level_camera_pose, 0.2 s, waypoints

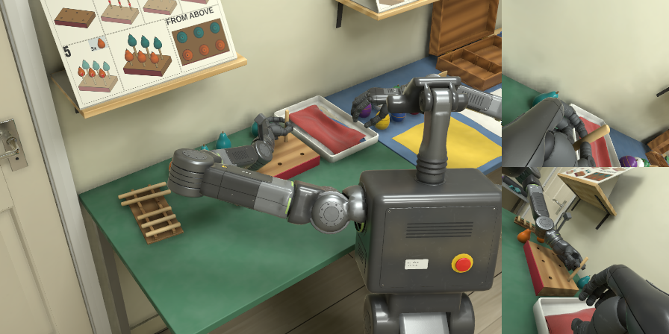R 333 956 1423, -49 87 4, -86 -50 8, 26, tips 15 26 125, 21 67 126, 4 68 125, -12 68 122, -27 69 109. L 116 979 1449, 83 10 56, 56 -13 -82, 0, tips 17 -36 106, 19 -56 108, 7 -45 63, -10 -43 56, -22 -42 51. Base. Camera 1083, 0 62 78, 100 0 0
R583739606451587504414450508026t500500500i500500500m500500500r500500500l500500500 L529745612583510556556487418000t500500500i500500500m500500500r500500500l500500500 B500500500

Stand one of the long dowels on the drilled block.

R583739606451587504414450508027i500501500 L529746612583510556556487418000t502483491i504518486m500500501
